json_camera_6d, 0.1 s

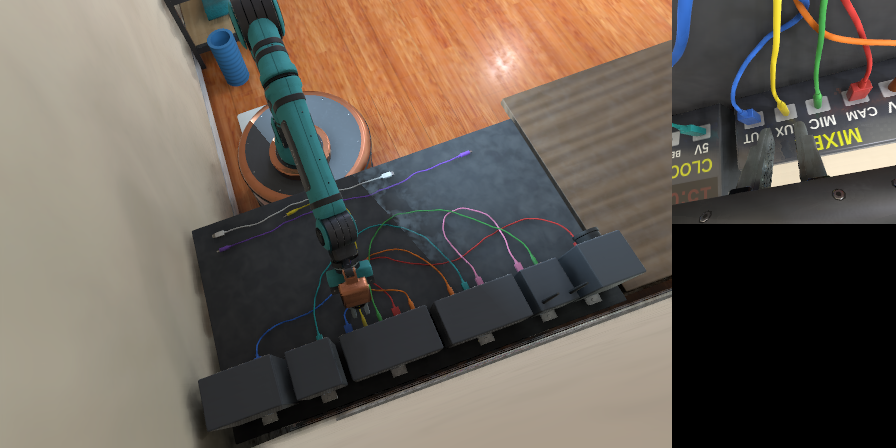R 61 220 1047, 27 92 29, 96 -28 1, 22. Camera 1133, -11 -38 -92
{"arm": {"position": [0.061, 0.220, 1.047], "rotation": [-0.090, -0.275, 0.957, 0.959, -0.282, 0.009], "gripper": 0.022}}

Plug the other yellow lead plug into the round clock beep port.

{"arm": {"position": [0.044, 0.175, 1.051], "rotation": [-0.003, -0.296, 0.955, 0.987, -0.157, -0.045], "gripper": 0.022}}
